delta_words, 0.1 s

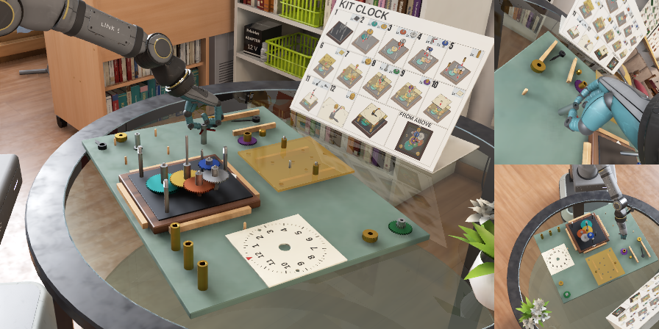R -74 603 1223, 0 100 0, 98 0 20, 5, tips 14 25 90, 15 49 91, 5 37 62. Base. Camera 649, 1 49 87, 100 -3 0

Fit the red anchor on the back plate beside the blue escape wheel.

R up 2 near 1 close 5t501504499i500497499m500500497
